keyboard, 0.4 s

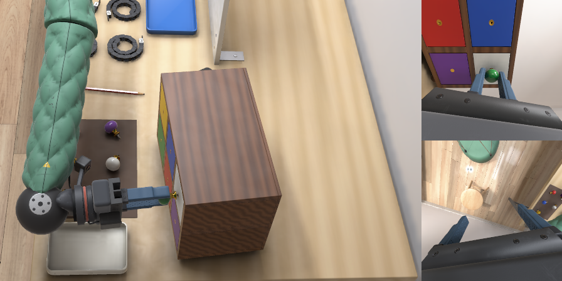R -582 821 759, 0 100 0, 79 0 61, 110. L 22 1057 664, 98 0 19, 4 -97 -22, 29. Camera 1222, 8 80 60, 99 -10 0

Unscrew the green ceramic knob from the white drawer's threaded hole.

L> d1 f1 k50 l9 x3
